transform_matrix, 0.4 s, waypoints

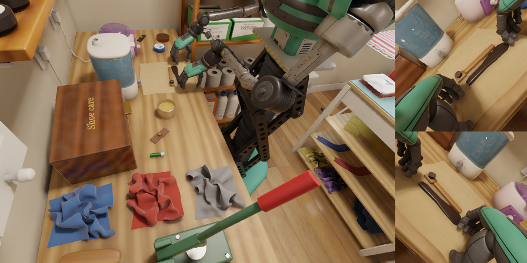R 305 -335 24, 1 0 -100, 97 22 1, 42, tips 15 18 124, 21 75 125, 4 75 125, -13 75 122, -28 78 109. L 297 -139 23, 1 0 -100, -98 20 -1, 49, tips 15 -15 124, 21 -79 126, 4 -79 125, -13 -79 121, -28 -81 109. Base. Camera 492 596 614, -21 -59 -78, -97 22 10
right matrix: -0.225 0.974 0.012 0.305 0.974 0.225 -0.002 -0.335 -0.005 0.011 -1.000 0.024; gripper: 0.042; thumb: 0.015 0.018 0.124; index: 0.021 0.075 0.125; middle: 0.004 0.075 0.125; ring: -0.013 0.075 0.122; little: -0.028 0.078 0.109
left matrix: -0.203 -0.979 0.010 0.297 -0.979 0.203 -0.002 -0.139 0.000 -0.010 -1.000 0.023; gripper: 0.049; thumb: 0.015 -0.015 0.124; index: 0.021 -0.079 0.126; middle: 0.004 -0.079 0.125; ring: -0.013 -0.079 0.121; little: -0.028 -0.081 0.109
base: 0.000 0.000 0.000

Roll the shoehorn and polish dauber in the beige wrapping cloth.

right matrix: -0.225 0.974 0.024 0.302 0.974 0.225 0.004 -0.336 -0.002 0.024 -1.000 0.024; gripper: 0.043; middle: 0.004 0.076 0.126; ring: -0.013 0.076 0.122
left matrix: -0.203 -0.979 0.018 0.295 -0.979 0.203 -0.004 -0.139 0.000 -0.018 -1.000 0.023; index: 0.022 -0.079 0.126; middle: 0.004 -0.079 0.126; ring: -0.013 -0.080 0.121; little: -0.028 -0.082 0.109
